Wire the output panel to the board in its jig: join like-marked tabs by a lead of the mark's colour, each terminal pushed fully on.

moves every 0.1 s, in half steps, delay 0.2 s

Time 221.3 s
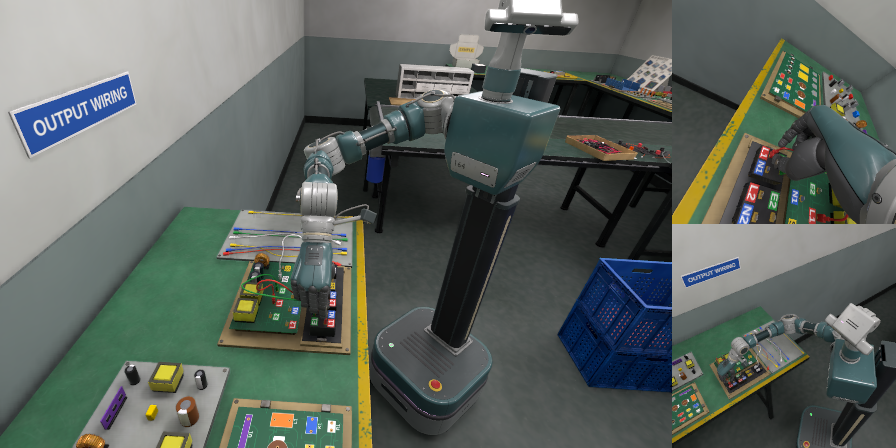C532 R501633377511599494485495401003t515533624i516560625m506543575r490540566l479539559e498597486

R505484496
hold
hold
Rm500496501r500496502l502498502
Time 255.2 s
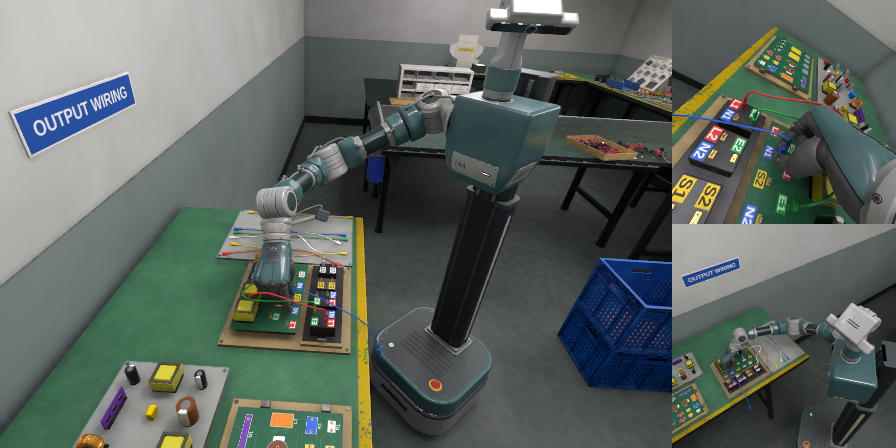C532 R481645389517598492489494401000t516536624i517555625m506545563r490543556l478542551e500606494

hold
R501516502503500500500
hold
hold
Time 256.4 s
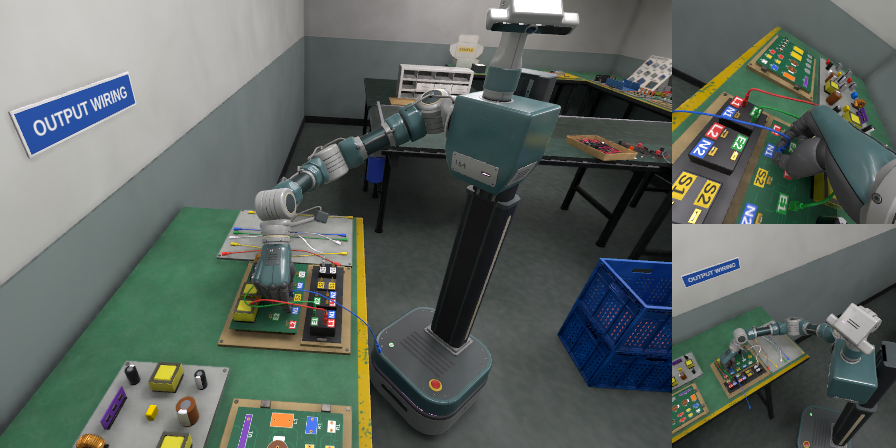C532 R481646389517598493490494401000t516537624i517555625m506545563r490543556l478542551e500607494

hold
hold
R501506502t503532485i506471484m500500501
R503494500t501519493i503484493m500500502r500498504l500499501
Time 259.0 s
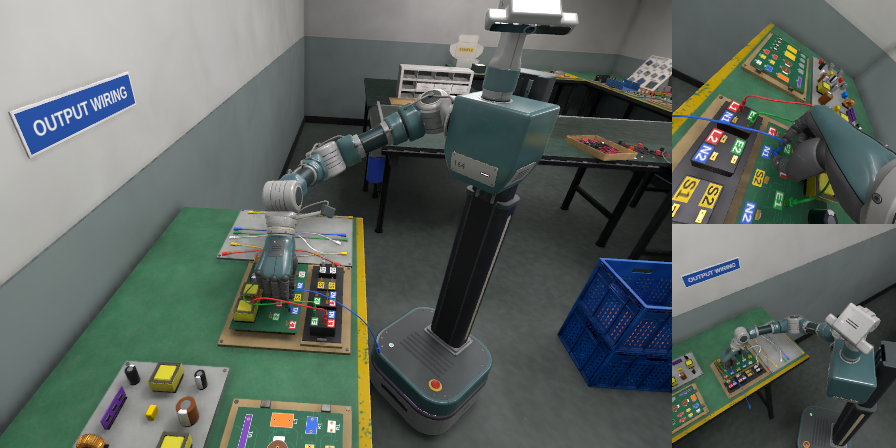C532 R481638390512599493485495401007t515531624i515563625m506543574r490540566l479539560e498604496

R506396495501500502500
R515394496502498503500
R548412503505496509500
R581440513505494516500
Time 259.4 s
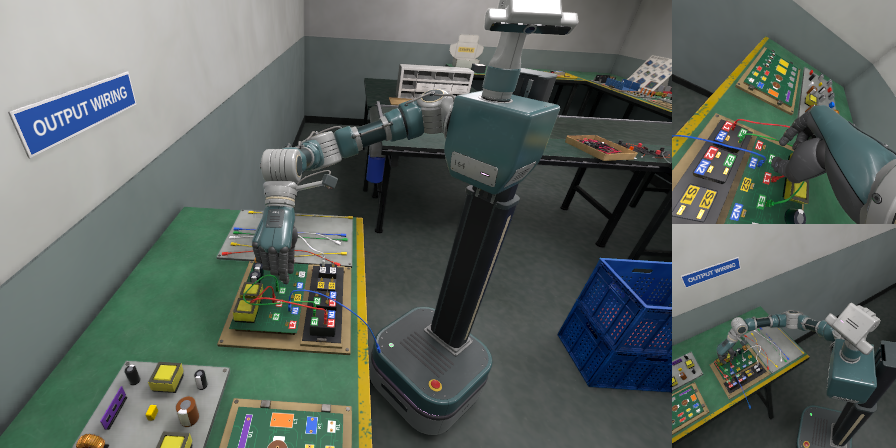C532 R482618389511599494485495401009t515530624i515564625m506543574r490540566l479539560e495594493

R603476522506492521500
R611502526507492522500
R614520526509492521500
R613532521507492519500
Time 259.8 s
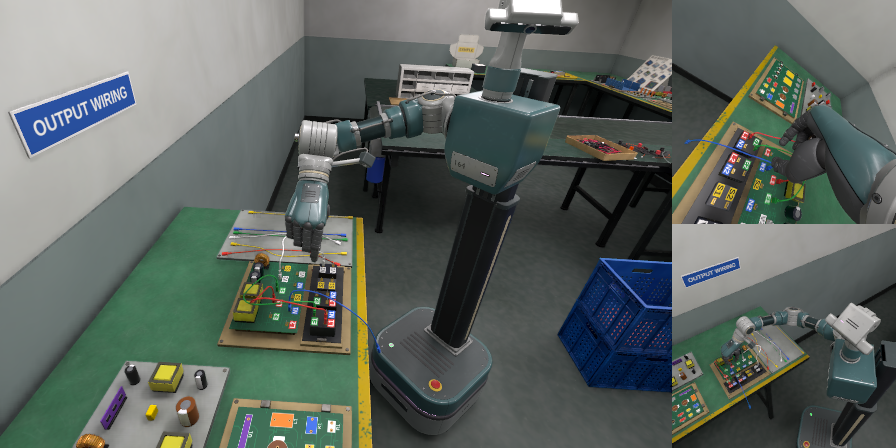C532 R501611393496600498491498400009t515529624i515564625m506543574r490540566l479539560e494592495

R601550516505494514500e507520489
R587570511505496509500
R575586505
R566594500500498500500
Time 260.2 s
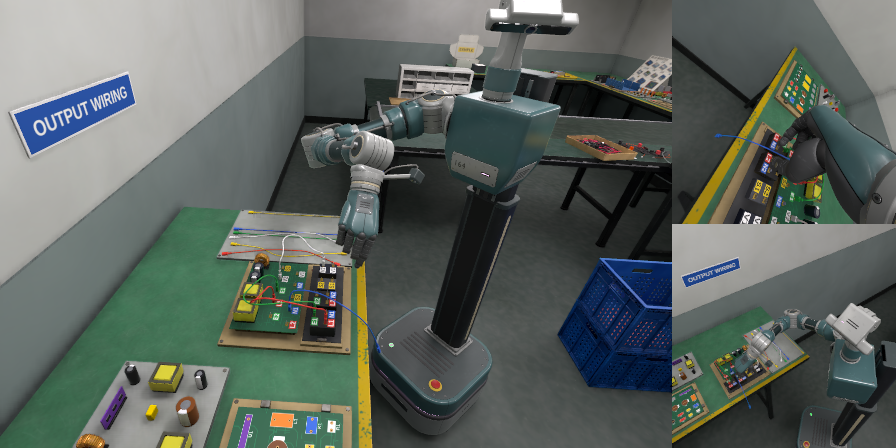C532 R521621397485599502495501400009t515529624i515564625m506543574r490540566l479539560e496596492

R559598498
R554592498
R536558500
hold
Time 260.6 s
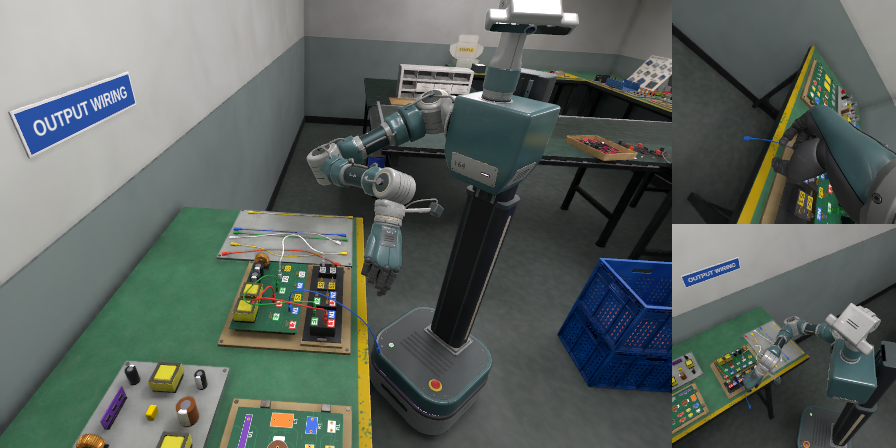C532 R534641397485599502496501400009t515529624i515564625m506543574r490540566l479539560e501608491

hold
hold
hold
R502500499
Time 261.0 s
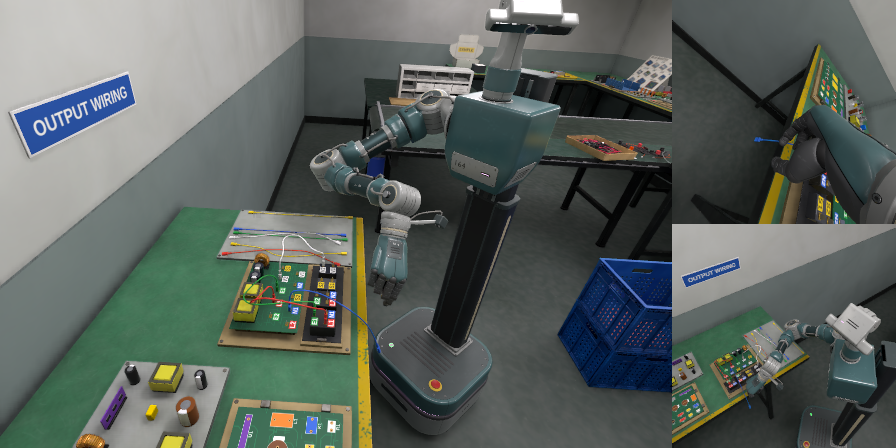C532 R535644397485599502496501400009t515529624i515564625m506543574r490540566l479539560e502610491

R500500497
hold
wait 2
R509522488497500515500
R514546476494502528500
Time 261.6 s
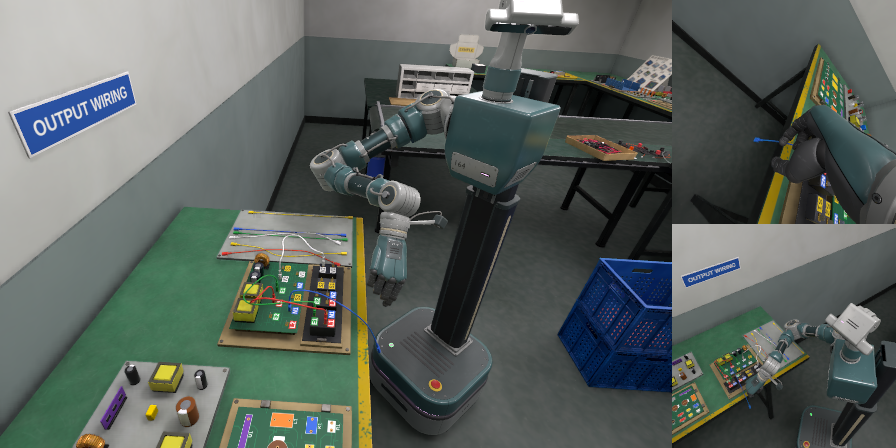C532 R535644397485599502496501400009t515529624i515564625m506543574r490540566l479539560e502610491

R518558471493502533500e526528468
R516560472491502535500e528528468
R515558473491502535500
R516558475490502533500
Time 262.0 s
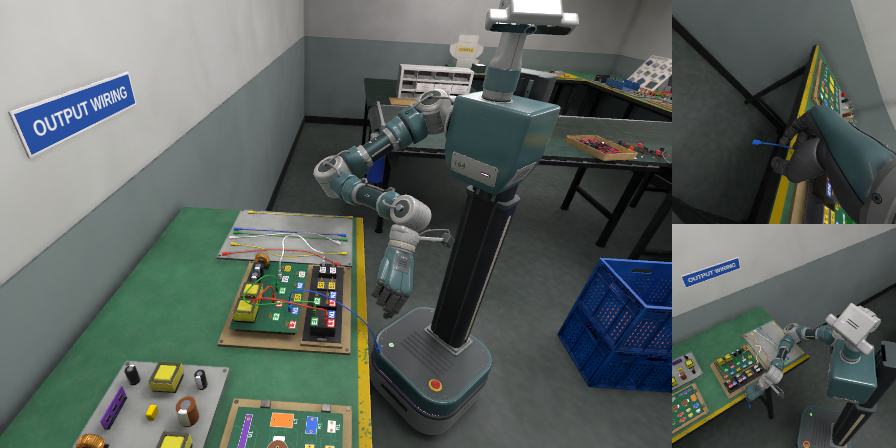C532 R537653392466594498495496400009t515529624i515564625m506543574r490540566l479539560e507615484

R510556477492500529500
R501554482494500522500
R490544487497500512500
R486532495e503504500
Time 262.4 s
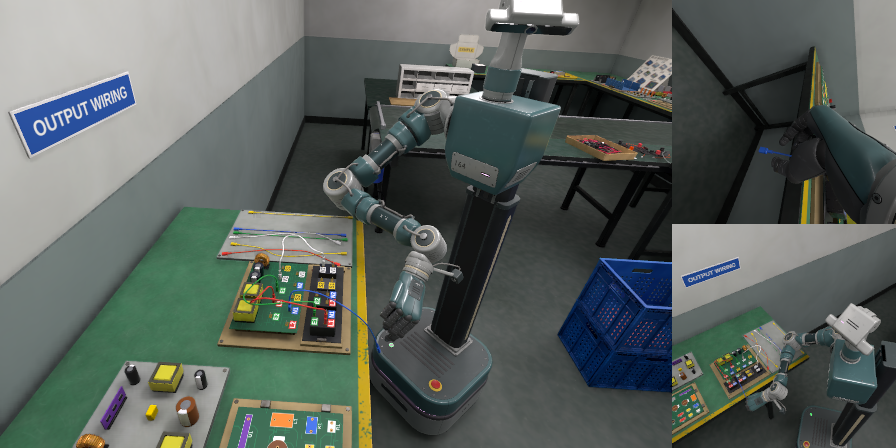C532 R538665387446584493496489401009t515529624i515564625m506543574r490540566l479539560e515622480

R489516499
R497504500
hold
hold
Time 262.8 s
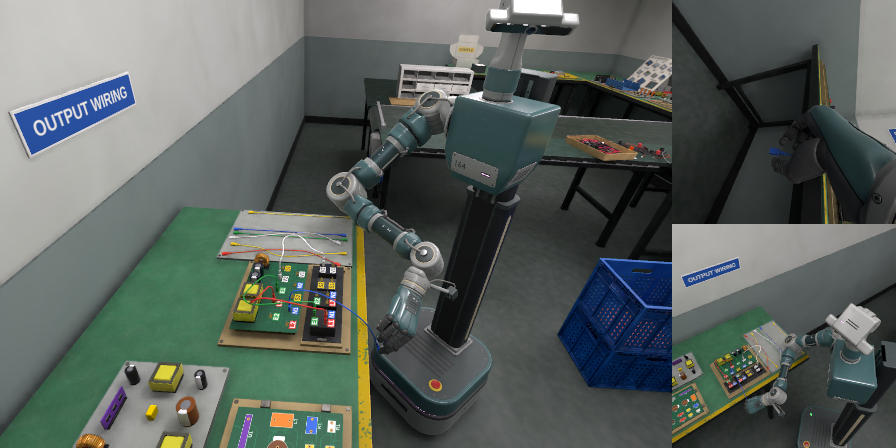C532 R535671386443582493496488401009t515529624i515564625m506543574r490540566l479539560e515623480

hold
R496506498500502500500
R490510497499504498500
R493508501
R498502501
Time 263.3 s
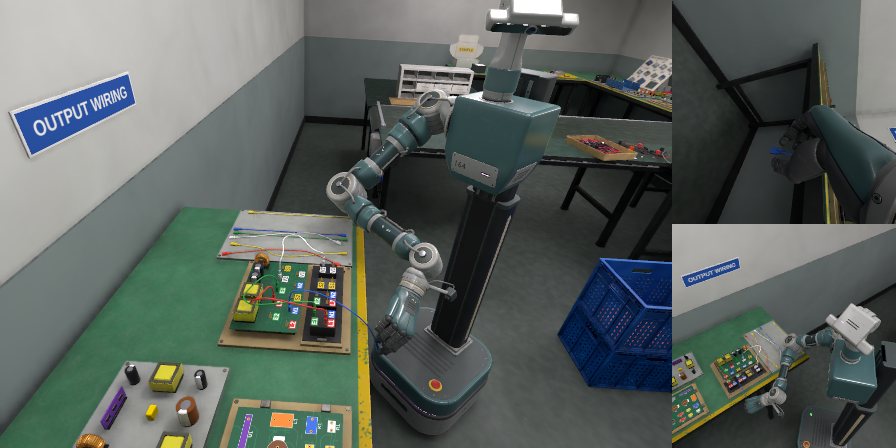C532 R534672385444582493495488401009t515529624i515564625m506543574r490540566l479539560e515623480

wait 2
R500502500t500505500i500496500
R497504500
Rt500505500i500495500
Rt500505500i500495500
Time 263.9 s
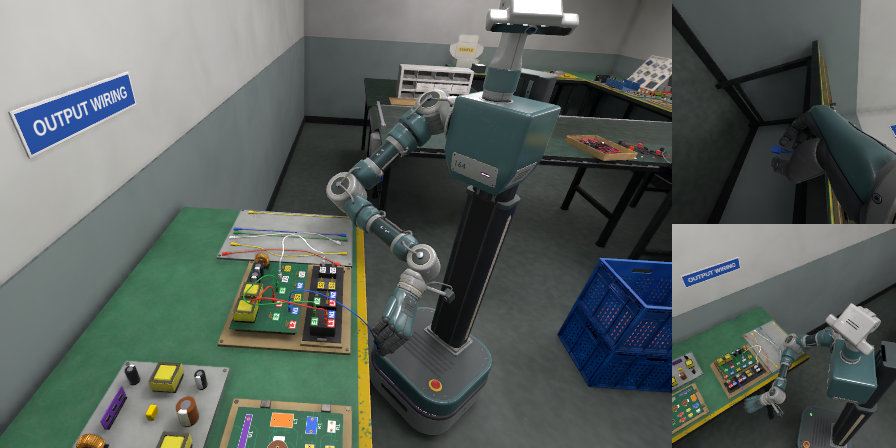C532 R533673386444583493494488401006t515532624i515562625m506543574r490540566l479539560e515623481

Rt500504500i500495500
Rt500501500i500498500
Rt501504498i501495498m500500499l500500499
Rt501509497i501491497m500500497r500500497l500500497
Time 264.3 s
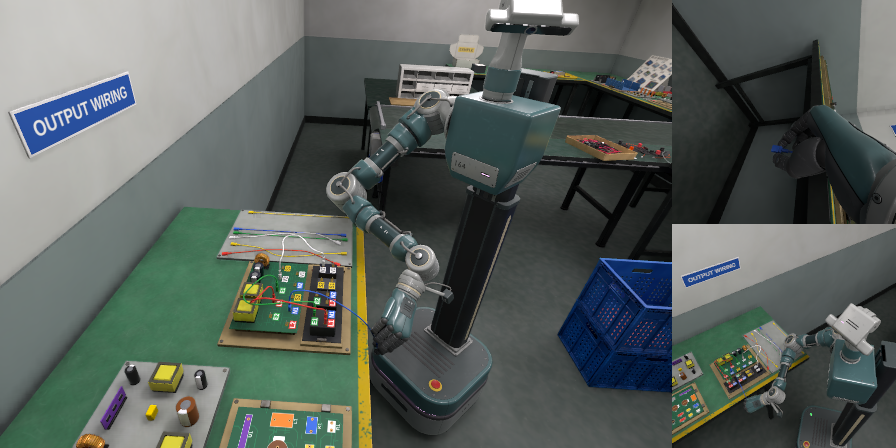C532 R533673386444583493494488401000t515535625i516558626m506543574r490540566l479539560e515623481

Rt501511496i501491496l501500497
Ri501492497m500500497r500500497
Rt501505498i501497499m500500497r500500497l501501497
Rt500498501i500502501m500500497
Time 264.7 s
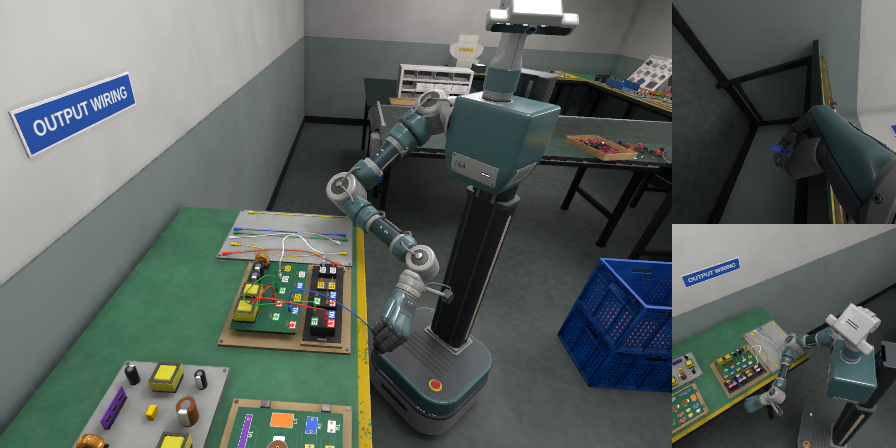C532 R533673386444583493494488401000t515540623i517553624m507544572r490540563l479539557e515623481

Rt500498501i500501501m500500499l500500499
Rt500501500i500499500m500500501r500500501l500499501
Rt500501499i500499499m500500502r500500502
Rt500496500i499505500m500500502l500500502
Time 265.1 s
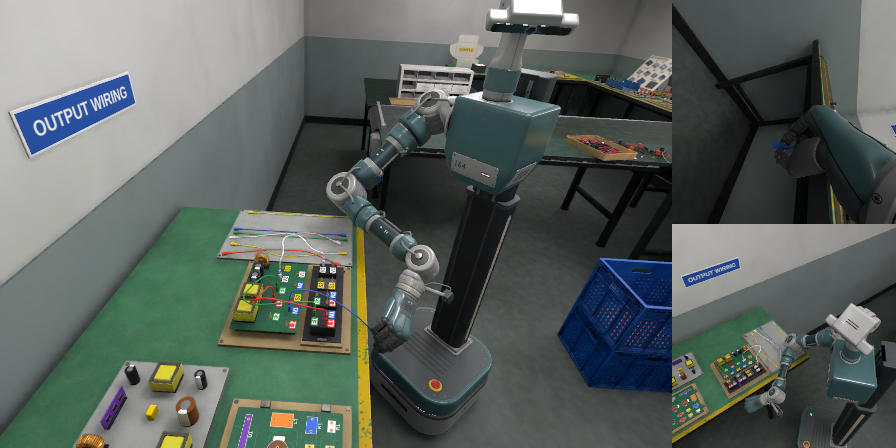C532 R533673386444583493494488401000t515540623i517553624m507544569r490540561l479539555e515623481

Rt500491501i499509501m500500502r500500502l500500503
Rt500491501i499509501m500500502r500500502
Rt500493501i499506501m500500502r500500502
Rm500500502r500500502l500500501
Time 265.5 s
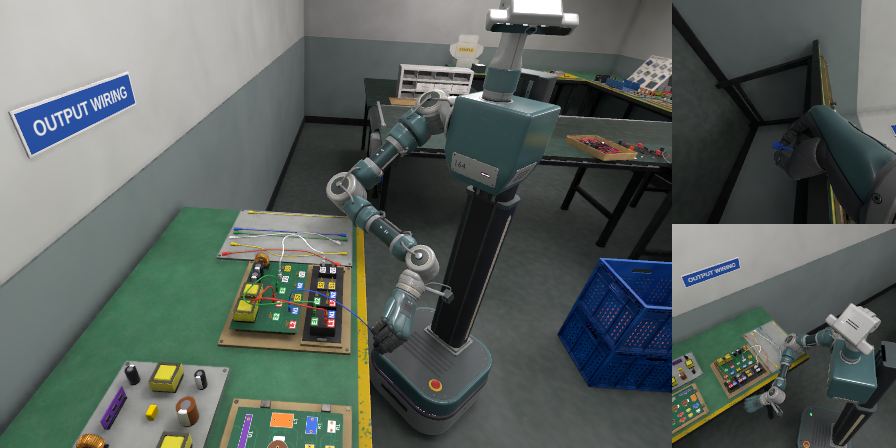C532 R533673386444583493494488401001t515535623i516559625m507544572r490540563l479539558e515623481

Ri500502501
Ri500501500
hold
hold
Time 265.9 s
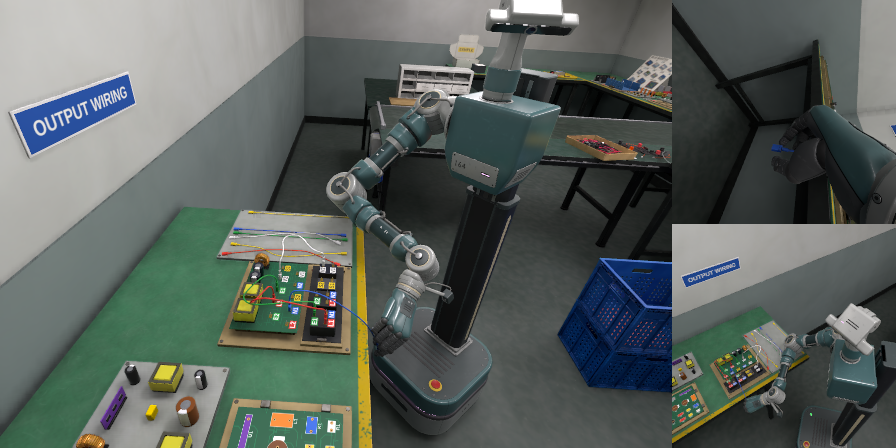C532 R533673386444583493494488401008t515530624i516564626m507544574r490540566l479539559e515623481

Rt500499500
hold
hold
hold
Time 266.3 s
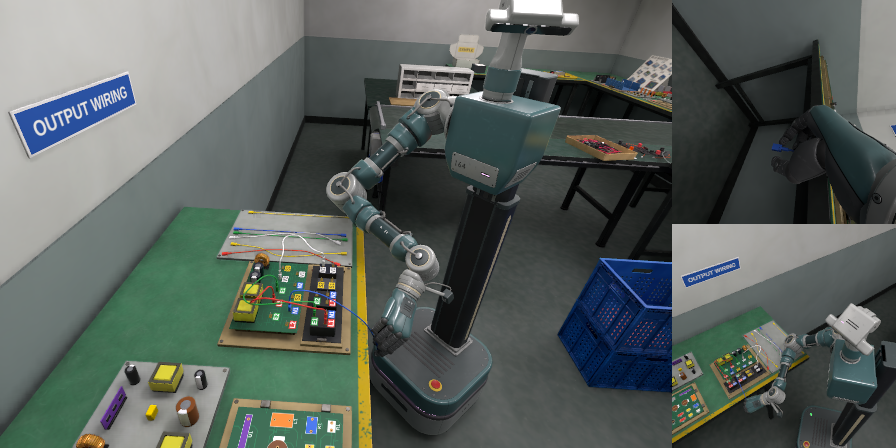C532 R533673386444583493494488401009t515530624i516564625m507544574r490540566l479539559e515623481

hold
R505498496502500499500
R506496495
R505496496502500499500
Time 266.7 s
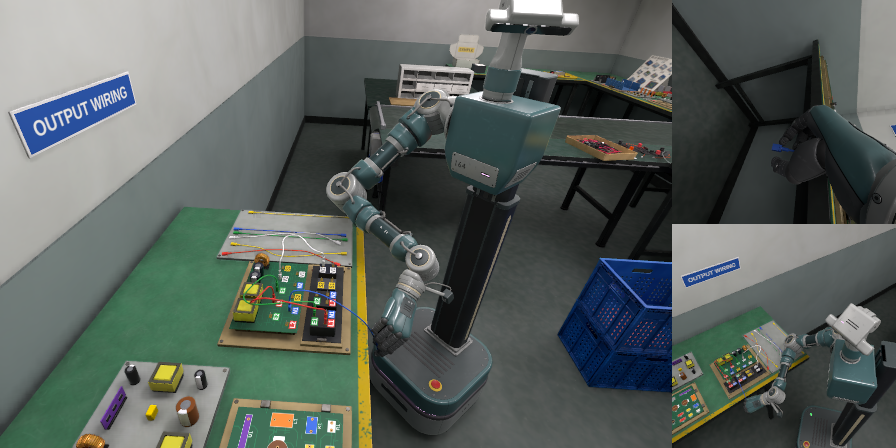C532 R533673386444583493494488401009t515529624i516564625m507544574r490540566l479539559e515623481

R504498499
hold
hold
hold
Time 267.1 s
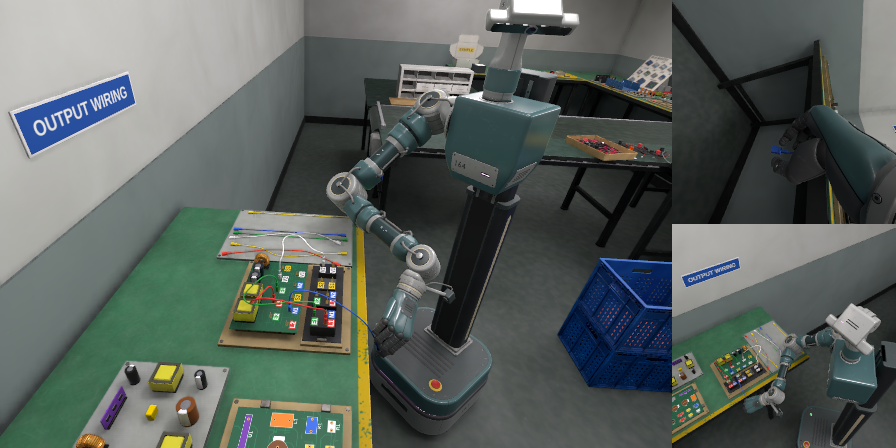C532 R534673385445583494494489401009t515529624i516564625m507544574r490540566l479539559e515623480

hold
R500500500t500504500i500496500
hold
Ri500496500
Rt500503500i501496500
Rt500503500i501496500
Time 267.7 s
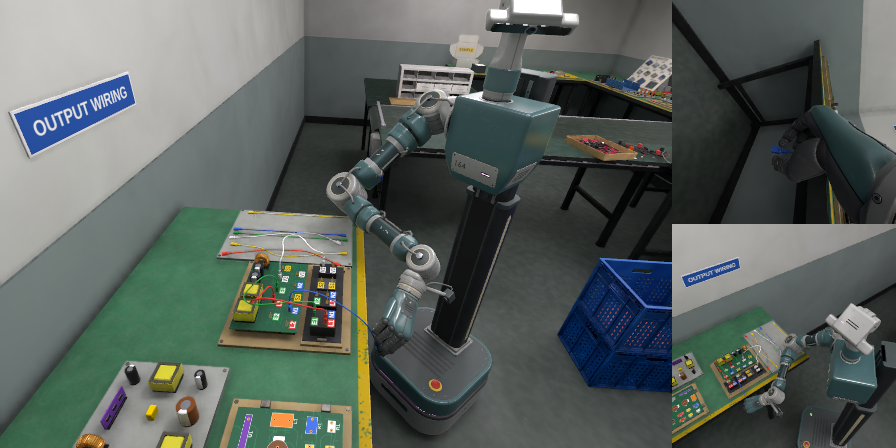C532 R533673385445583494494489401004t515533624i516560625m507544574r490540566l479539559e515623480

Ri500496500
Rt499500500i500499500
Rt500504499i500495498m500500499r500501499
Rt501509497i502491496m500500497r500500497l501500498
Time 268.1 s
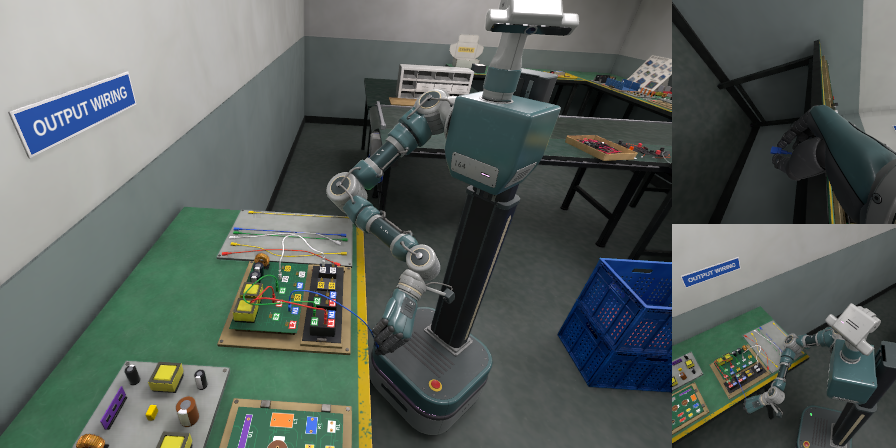C532 R533673385445583494494489401002t515534624i516557626m507544574r490540566l479539559e515623480

Rt501510497
R503492500499500498500t501511497i501491497m500500497r500500497l501501497
R508456501492500493500t501511497i501490497m500500497r500500497
R516414501486500488500t501512496m500500497r500500497l501500498e479478509
